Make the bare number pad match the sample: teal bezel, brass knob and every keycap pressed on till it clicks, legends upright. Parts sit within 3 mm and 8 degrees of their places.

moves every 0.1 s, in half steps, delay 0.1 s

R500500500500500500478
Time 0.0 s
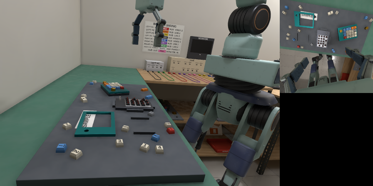C517 R505503406500600501448499586138e578384413

R497506492500496500500
R490514483500488500500
R477532462500474500500
R463550442500460500500
R454566427500450500500
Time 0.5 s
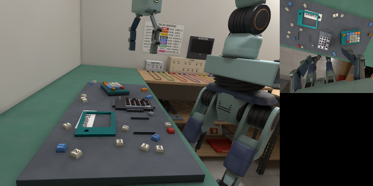C517 R501508400500600501437500577116e574385411

R449576419500442500500
R448580416499442502500
R445582413499440502500
R447580413499440502500
R447582413497440501500
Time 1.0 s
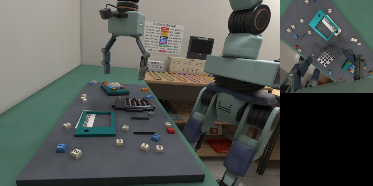C517 R488529377501600501406501534116e553399400

R448578416497444503500
R452570422498446504500
R461552436498456504500
R474534459499472502500
R484516481499486502500
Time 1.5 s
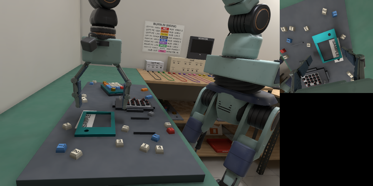C517 R476547357501600501401501487116e536420391

hold
R499500497
hold
hold
R498510499
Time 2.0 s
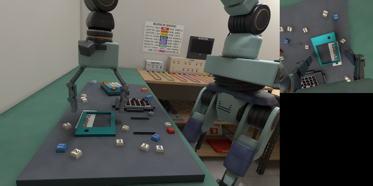C517 R475549355500600500401500483116e535423390

R496526498
R497534497
R499530497
R500520500
R502514501
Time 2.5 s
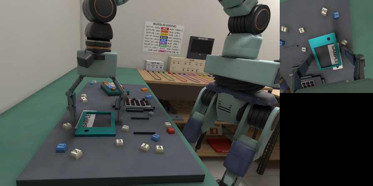C517 R474555355500600500401500483116e533427389

R500508500
hold
hold
R500500500500498500472
hold
hold
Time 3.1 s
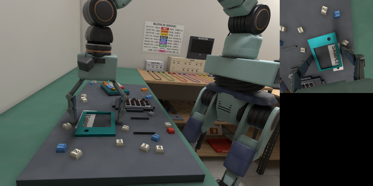C517 R474557355500600500401500483115e532428388

hold
hold
hold
hold
hold
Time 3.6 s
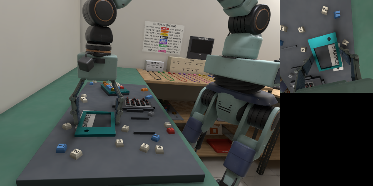C517 R474557355500600501402500482099e532429388

R500484500499502502500
R502464505499506502500
R514448523500524500500
R527448544499548497500
R542466567499574497500
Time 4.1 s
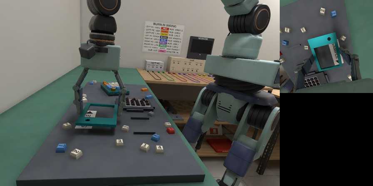C517 R476549358499600500400499495099e535423390

R551486586501594498500
R556498595501602498500
R557500593501602498500
R558500595501604498500
R556500590501600498500
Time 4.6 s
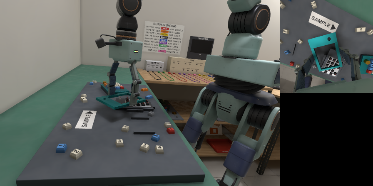C517 R490546382500600499434500575099e544408395

R546502573501584498500
R534504555503562499500
R516506528503532499500
R505506509
R501506503
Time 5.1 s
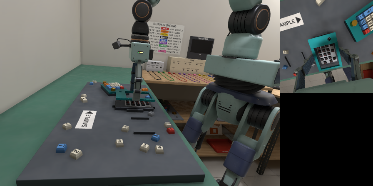C517 R500547397500600500487500599099e549403398

hold
hold
R498498499
hold
R499502497
R502508496
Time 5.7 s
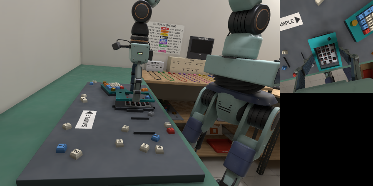C517 R499548396500600500486500599099e549404397

R502516496
R500524500
R500524500
R500516500500500500510
R500508500500500500508
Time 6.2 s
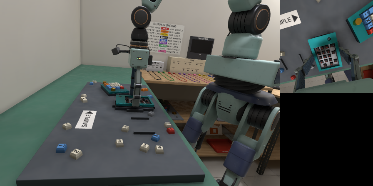C517 R499552396500600500486500599099e546406397

hold
hold
R501496498
R500486500e511492494
R500476500
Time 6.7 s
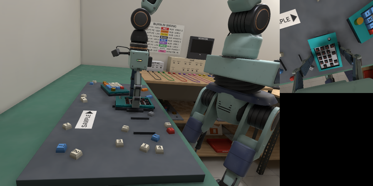C517 R499553396500600500486500599107e545407396

R502482501
hold
hold
R498502499500500500473
hold
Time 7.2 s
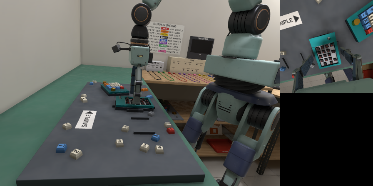C517 R500550396500600500486500599107e548405396

R500500500
hold
hold
hold
hold
R500504500
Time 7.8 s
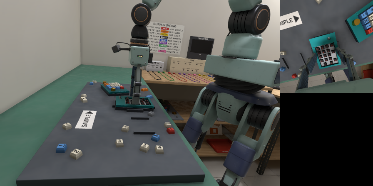C517 R500550396500600500486500599080e547405396

R500508500
R500516500
R500520500
R500522500
R500520500500500500497
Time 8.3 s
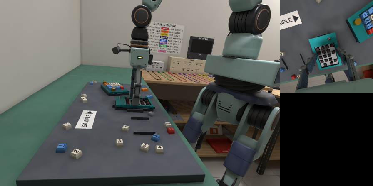C517 R499551396500600500486500599081e546406396

hold
hold
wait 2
R500494500500500500504
R499470502
R496462509500498500500
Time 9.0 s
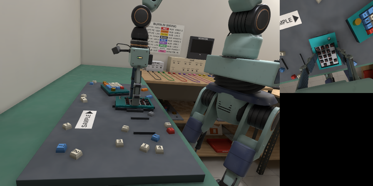C517 R499551396500600500486500599082e547406396

R489468521500496500460
R469486550500492500460
R453496578500488500460
R443500597500486500461
R438500604500484500500
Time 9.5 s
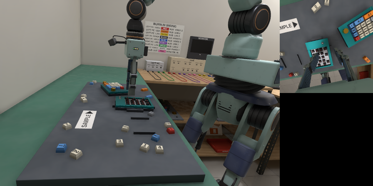C517 R493545406500600500480500598058e547404403

R435500610500484500500
R436500608500484500500
R436500608499484502500
R437500606499484502500
R436500608501484503500
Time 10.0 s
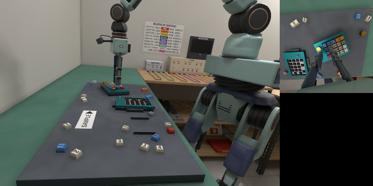C517 R476544435501600500466501594032e536411420

R436502608502484501500
R438510602502484501500
R441516597501486503500
R457518573501490503500
R472516547501494503500
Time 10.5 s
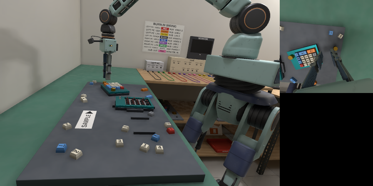C517 R459546464501600500452501588032e528427437

R485510520501496503500
hold
hold
hold
R503518503
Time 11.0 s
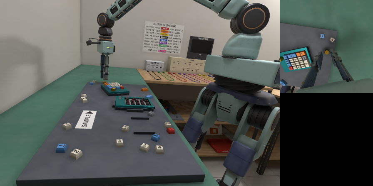C517 R456548470500600500449500586032e526432441

R506534507
R507532505
R502516501500500500468
hold
hold
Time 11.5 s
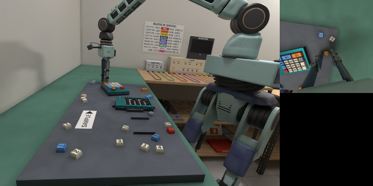C517 R457554471500600500449500586030e525435442

hold
hold
hold
R500498500
R501484498
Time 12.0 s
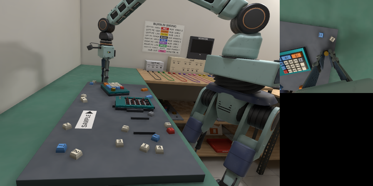C517 R457554471500600500449500586019e525435442

R502466494
R510452476
R520450452e520444461
R533464420
R542486398
